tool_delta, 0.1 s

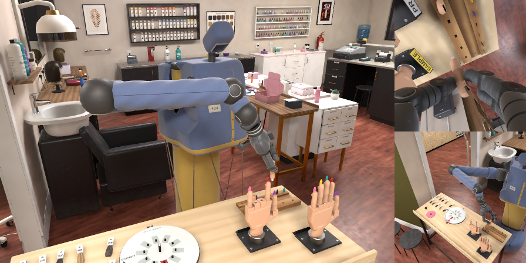R 283 537 999, 47 86 19, 5 -24 97, 20, tips 0 -16 177, 15 14 179, -15 39 178. Base. Camera 767, -1 36 93, 100 2 0

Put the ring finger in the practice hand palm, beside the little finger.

R510470458501501503485t500507497i500490496m500500500 B500500500
